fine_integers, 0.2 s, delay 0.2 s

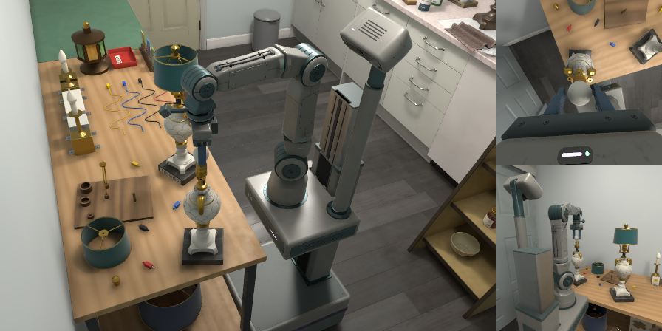R 415 85 426, 0 0 -100, -25 -97 0, 53. Base. Camera 708 940 1204, -34 -66 -67, -91 41 5
41503,8465,42627,-31130,3897,-35,5301,0,0,0

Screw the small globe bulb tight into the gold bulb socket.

41520,8432,42576,-29667,-10182,-20,5301,-6,2,1
